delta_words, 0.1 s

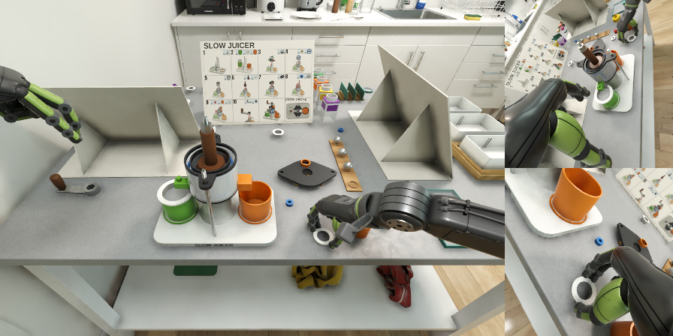R 168 502 335, -4 100 -3, -51 0 86, 39, tips 15 19 124, 24 72 126, 7 73 125, -10 40 61, -21 40 55. L -318 210 285, 0 100 0, -82 0 -57, 96, tips 15 10 124, 24 -104 125, 6 -104 125, -10 -40 66, -22 -39 59. Base. Head 0 41. Camera 1337, 0 66 75, 100 0 0

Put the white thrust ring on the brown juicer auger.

R up 1 tipaway 0 close 15t501507499i499497499m500497500r500500498l500500499 L right 0t500500500i500500500r500500500l500500500 B500500500 E500500
